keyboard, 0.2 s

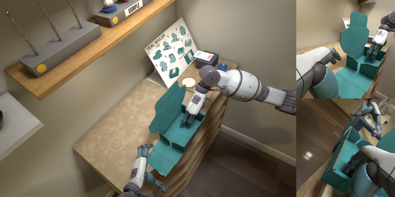R 125 835 583, -6 99 15, -68 7 -73, 59, tips 22 18 153, 29 97 154, 6 98 155. L -72 806 310, 57 75 33, 27 21 -94, 119, tips 22 37 136, 30 -153 137, 5 -153 138. Base. Camera 1722, -11 74 66, 99 14 0

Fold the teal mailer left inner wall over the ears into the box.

R> z2 index 0 1 0 L> d1 f6 s18 i3 e3 j7
